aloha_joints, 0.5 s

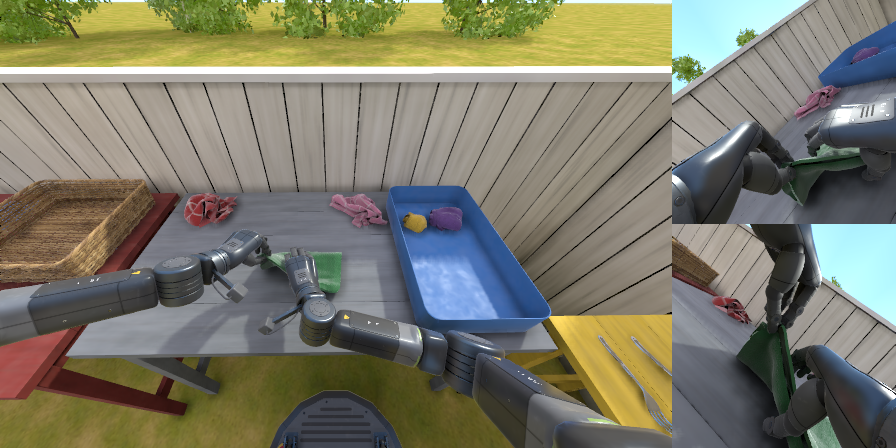R joints 35 9 -77 99 -32 -63 72, 455 122 825, 54 20 -81, 76 28 58, 76, tips 15 1 124, 21 92 126, 4 92 125, -12 93 121, -27 90 109. L joints 74 69 -100 126 2 -35 81, 460 192 899, 39 -18 -90, -82 38 -43, 1, tips 17 -36 125, 21 -52 126, 5 -52 126, -12 -47 122, -27 -49 109. Torso joints 294. Base. Head 0 43. Camera 94 2 1387, 70 0 -71, 0 -100 0
[1.295, 1.202, -1.743, 2.204, 0.036, -0.615, 1.406, 0.01, 0.017, -0.036, 0.125, 0.021, -0.052, 0.126, 0.005, -0.052, 0.126, -0.012, -0.047, 0.122, -0.027, -0.049, 0.109, 0.618, 0.159, -1.337, 1.723, -0.553, -1.097, 1.263, 0.79, 0.015, 0.001, 0.124, 0.021, 0.092, 0.126, 0.004, 0.092, 0.125, -0.012, 0.093, 0.121, -0.027, 0.090, 0.109, 0.294, 0.000, 0.000, 0.000, 0.000, 0.750]

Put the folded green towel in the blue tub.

[1.296, 1.201, -1.743, 2.204, 0.036, -0.616, 1.405, 0.00, 0.020, -0.074, 0.106, 0.019, -0.029, 0.115, 0.005, -0.041, 0.120, -0.012, -0.047, 0.122, -0.028, -0.050, 0.109, 0.626, 0.123, -1.297, 1.648, -0.575, -1.107, 1.279, 0.79, 0.015, 0.001, 0.124, 0.021, 0.092, 0.126, 0.004, 0.092, 0.125, -0.012, 0.093, 0.121, -0.028, 0.094, 0.107, 0.294, 0.000, 0.000, 0.000, 0.000, 0.750]
